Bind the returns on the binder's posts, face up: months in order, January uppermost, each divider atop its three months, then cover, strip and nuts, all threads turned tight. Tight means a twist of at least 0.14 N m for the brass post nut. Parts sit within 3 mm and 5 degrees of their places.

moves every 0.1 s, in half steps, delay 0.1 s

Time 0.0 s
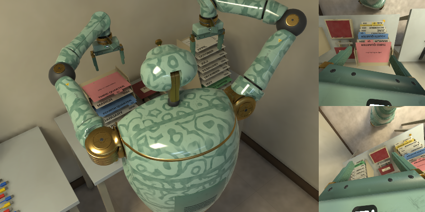C543 R541664508499600501407500463110e605618474 L434687523499600500407499463110e407649458

hold
B500498501
B499494502
R502500500 L502500500 B498489504
B497484507
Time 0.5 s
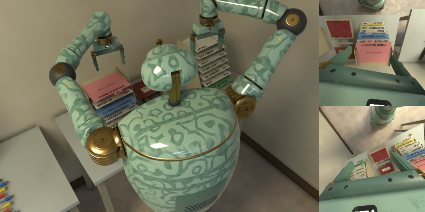C543 R541664508500600501407500463110e606618475 L435687523499600500407499462110e408649458

L504498499 B496478509
B494472511
B493467513
B493463514
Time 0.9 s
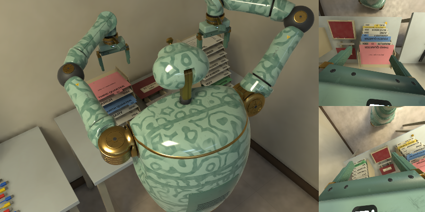C543 R549664511500600501408500460110e613618479 L442687523499600500408499460110e416649457

B493459516
B492456517
B492454518
B491452519
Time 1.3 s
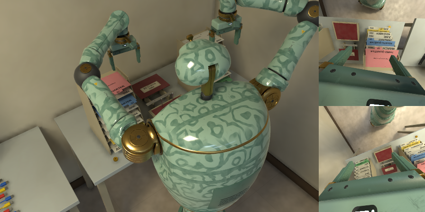C543 R561664516499600501410500456110e626618487 L454687523499600500410499456110e431649457

B491450520
B491449520
B491449519
B491450519
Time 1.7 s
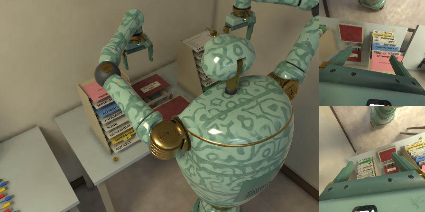C543 R576664524499600501413500451110e642618498 L469687524499600500413499451110e449649456

B492452519
B492454518
B492457517
B492461515
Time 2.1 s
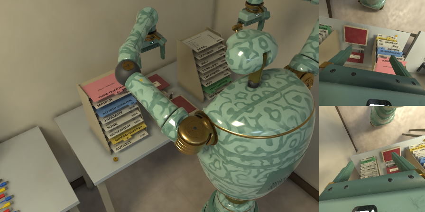C543 R588664530499600501415500447110e657618509 L481687526499600500416499446110e466649457

B493465514
B494469512
B496474510
B496479508
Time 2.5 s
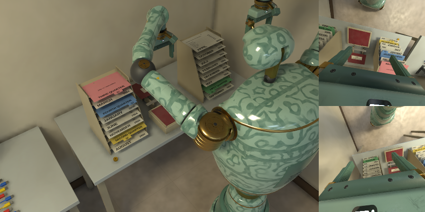C543 R600664537499600501418500443110e668618518 L492687528499600500418499443110e479649459

B497485506
B498491504
hold
hold
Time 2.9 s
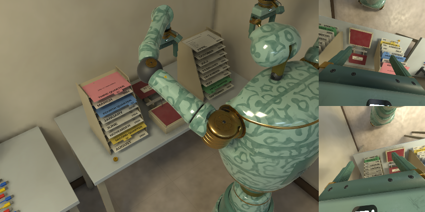C543 R603664540499600501419500442110e673618523 L496687529499600500419499441110e485649459

hold
hold
hold
R502502500 L502500500
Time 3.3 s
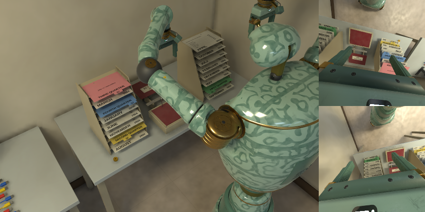C543 R603664540499600501419500442110e673618523 L496687528499600500419499441110e485649459

R500512500e499506494 L500512500e502494498
R498526500e497520494 L498528500e503498495
R500532500e497530496 L498534500e501508494
R500528498e499528496 L500526498e499510496
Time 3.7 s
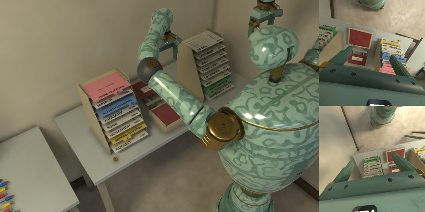C543 R603668540499600501419500442110e673620522 L496691529499600500419499441110e486649459

R502514498 L502512498e501502496
hold
L502496498
hold
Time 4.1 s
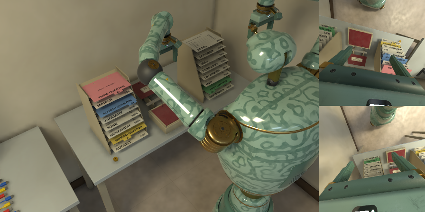C543 R603670540499600501419500442110e673624522 L496694528499600500419499441110e486650458

hold
R496508511502504502500e500508512 L500514492504496499500
R494516524505512503500e501518524 L498532480508494498500
R490532541509522504500e500524531 L495556466516488497500
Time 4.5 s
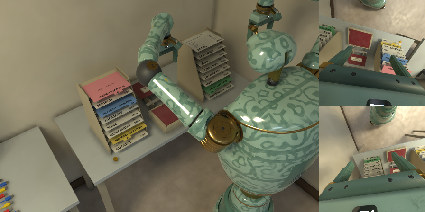C543 R602671541499600501418500443110e673624522 L496695528499600501420500441110e485650457

R484546556512528508500 L493578454521484494500
R483556560511532514500 L492590447523480493500
R485562558510532518500 L493592444523480493500
R488566553507530523500 L495592444525480493500
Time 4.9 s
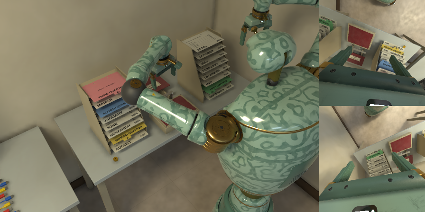C543 R599681553492599509408496462110e673630529 L494712518501599517428512432110e472659443

R490566545503528528500 L494592446527480493500
R493568536500526531500 L488592447527480491500
R496566529500522533460 L482588451528480488500
R496566523499520535460 L479580457530480486500
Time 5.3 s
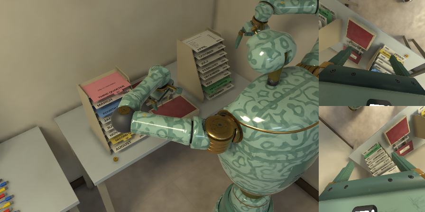C543 R597696562476596513404478480110e679641534 L493732507503593536440530426110e463673424

R498564521497518535460 L476570462530482486500
R498564521497518535460 L472560471529484484500
R498562521497518535463 L467552478531484482460
R496562521498518533500 L462544483531484480460
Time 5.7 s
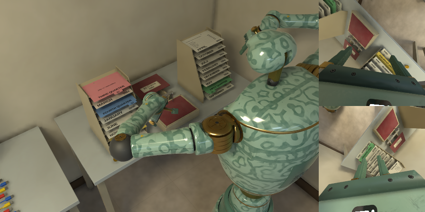C543 R596709567454587515411454494022e689659536 L487746500507583556454552428108e462686404

R496562521498518533500 L461538487531486480460
R494562524499518535500 L459534490531488480460
R495562525501518536500 L458532492531488480469
R493560528503518536500 L458530492531486480500
